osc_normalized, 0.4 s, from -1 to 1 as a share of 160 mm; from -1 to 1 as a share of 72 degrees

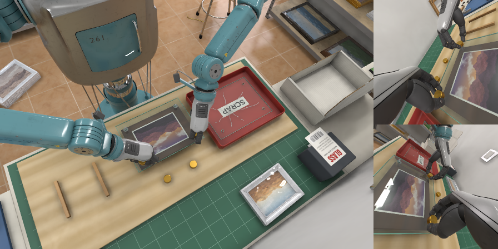R 528 -88 66, 0 -1 -100, 52 85 -1, 16, tips 14 31 124, 24 61 126, 6 63 124. L 528 102 66, 0 0 -100, -84 54 0, 16, tips 15 -32 124, 25 -62 126, 6 -64 125. Base. Camera 770 -123 768, -36 28 -89, 51 86 6

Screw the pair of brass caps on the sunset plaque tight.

[-0.004, -0.001, -0.003, 0.002, -0.001, -0.348, 0.97, 0.009, -0.001, -0.001, -0.001, 0.008, 0.000, 0.000, 0.000, 0.000, 0.002, 0.004, 0.001, 0.001, 0.001, -0.338, 0.97, 0.001, 0.024, 0.011, 0.000, -0.009, 0.002, 0.001, -0.011, 0.007, 0.000, 0.000, 0.000]
